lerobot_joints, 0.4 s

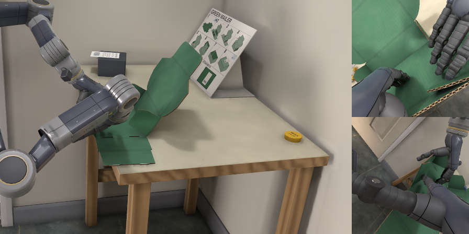R joints 59 49 -61 93 80 -93 -75, 464 -214 808, 21 1 -98, -5 100 0, 96, tips 122 2 32, 26 150 89, 4 153 102, -18 144 98, -40 122 85. L joints 15 86 -101 102 44 -75 86, 469 -26 815, 2 0 -100, -98 18 -2, 96, tips 16 8 123, 21 -106 124, 4 -107 125, -12 -107 122, -28 -103 103. Torso joints 466. Base. Camera 99 -1253 1389, 43 81 -40, 90 -43 9
{"right_j1.pos": 58.5, "right_j2.pos": 49.3, "right_j3.pos": -61.5, "right_j4.pos": 92.8, "right_j5.pos": 80.2, "right_j6.pos": -92.7, "right_j7.pos": -74.6, "right_grip.pos": 100, "right_thumb_x.pos": 122.3, "right_thumb_y.pos": 2.1, "right_thumb_z.pos": 32.1, "right_index_x.pos": 26.0, "right_index_y.pos": 149.6, "right_index_z.pos": 88.7, "right_middle_x.pos": 4.1, "right_middle_y.pos": 153.5, "right_middle_z.pos": 101.8, "right_ring_x.pos": -17.6, "right_ring_y.pos": 144.5, "right_ring_z.pos": 97.6, "right_little_x.pos": -39.8, "right_little_y.pos": 122.5, "right_little_z.pos": 85.0, "left_j1.pos": 15.1, "left_j2.pos": 85.6, "left_j3.pos": -100.6, "left_j4.pos": 102.3, "left_j5.pos": 44.5, "left_j6.pos": -75.1, "left_j7.pos": 86.2, "left_grip.pos": 100, "left_thumb_x.pos": 15.9, "left_thumb_y.pos": 8.2, "left_thumb_z.pos": 123.5, "left_index_x.pos": 21.4, "left_index_y.pos": -106.2, "left_index_z.pos": 123.9, "left_middle_x.pos": 4.0, "left_middle_y.pos": -106.8, "left_middle_z.pos": 125.2, "left_ring_x.pos": -12.4, "left_ring_y.pos": -107.0, "left_ring_z.pos": 121.8, "left_little_x.pos": -27.5, "left_little_y.pos": -103.2, "left_little_z.pos": 102.8, "t1.pos": 465.9, "forward.pos": 0.0, "left.pos": 0.0, "turn_left.pos": 0.0}

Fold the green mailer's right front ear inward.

{"right_j1.pos": 58.4, "right_j2.pos": 49.4, "right_j3.pos": -61.5, "right_j4.pos": 92.7, "right_j5.pos": 80.2, "right_j6.pos": -92.7, "right_j7.pos": -74.7, "right_grip.pos": 100, "right_thumb_x.pos": 122.1, "right_thumb_y.pos": 0.3, "right_thumb_z.pos": 31.0, "right_index_x.pos": 33.3, "right_index_y.pos": 140.8, "right_index_z.pos": 99.7, "right_middle_x.pos": 4.1, "right_middle_y.pos": 153.1, "right_middle_z.pos": 101.7, "right_ring_x.pos": -17.7, "right_ring_y.pos": 144.5, "right_ring_z.pos": 97.5, "right_little_x.pos": -39.7, "right_little_y.pos": 122.5, "right_little_z.pos": 84.9, "left_j1.pos": 14.9, "left_j2.pos": 85.1, "left_j3.pos": -100.7, "left_j4.pos": 101.2, "left_j5.pos": 46.3, "left_j6.pos": -74.8, "left_j7.pos": 85.1, "left_grip.pos": 88, "left_thumb_x.pos": 16.3, "left_thumb_y.pos": 7.5, "left_thumb_z.pos": 123.9, "left_index_x.pos": 21.4, "left_index_y.pos": -106.5, "left_index_z.pos": 124.6, "left_middle_x.pos": 5.0, "left_middle_y.pos": -95.0, "left_middle_z.pos": 127.2, "left_ring_x.pos": -12.3, "left_ring_y.pos": -107.0, "left_ring_z.pos": 121.8, "left_little_x.pos": -27.8, "left_little_y.pos": -104.4, "left_little_z.pos": 101.8, "t1.pos": 465.5, "forward.pos": 0.1, "left.pos": 0.1, "turn_left.pos": 0.0}
